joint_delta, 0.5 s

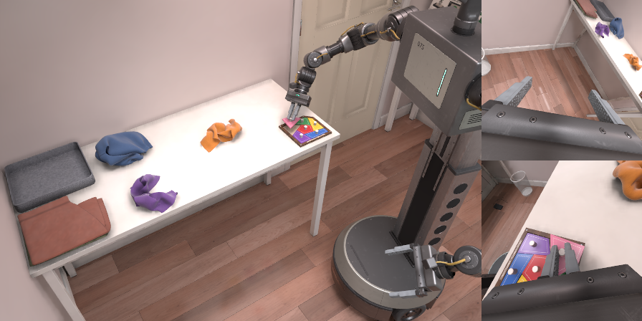R joints -15 57 -4 89 -43 8 -151, 407 -465 65, 51 50 -70, 70 -71 0, 12. L joints -29 75 10 107 -27 6 -101, 467 488 228, 67 -42 -62, -36 -90 23, 110. Torso joints 885. Base. Camera 1007 984 1255, -17 -71 -68, -97 26 -3

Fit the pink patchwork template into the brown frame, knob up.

R554489442448479530444488 L500500500500500501500500 B500500500
